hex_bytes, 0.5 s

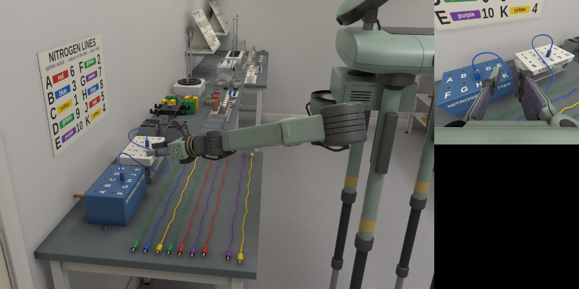R -192 504 1151, -82 32 48, 51 3 86, 22. Base. Camera 1443, 0 38 92, 100 -1 0

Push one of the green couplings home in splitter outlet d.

6FC3035CC4F95489B8D06800800800
